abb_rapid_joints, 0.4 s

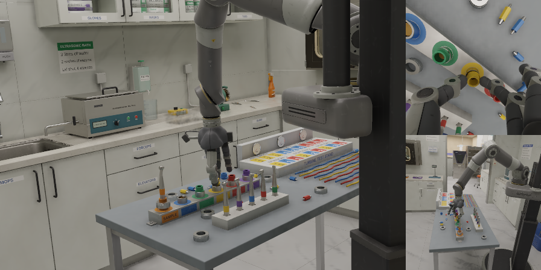R joints -47 60 -30 101 39 37 7, 562 205 901, 3 -2 -100, 87 -50 3, 22, tips 0 -24 175, 30 95 177, 0 22 177, -30 103 174. Torso joints 940. Base. Camera -856 693 1338, 94 -30 -19, -31 -95 -6
MoveAbsJ [-46.5,59.8,-29.6,100.8,39.4,36.9,7.0], vmax, fine, tool0;
g_MoveTo 22.2;
Set_thumb [0.0,-23.8,175.1];
Set_index [30.3,94.5,176.7];
Set_middle [0.0,21.7,177.4];
Set_ring [-30.3,102.5,173.6];
Set_torso [940.4];
Set_base [0.0,0.0,0.0];

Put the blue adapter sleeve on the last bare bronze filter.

MoveAbsJ [-41.1,58.5,-28.2,96.4,31.6,41.2,-3.6], vmax, fine, tool0;
g_MoveTo 59.6;
Set_thumb [0.0,-42.7,175.9];
Set_index [30.3,114.0,165.6];
Set_middle [0.0,40.5,178.1];
Set_ring [-30.3,115.3,164.7];
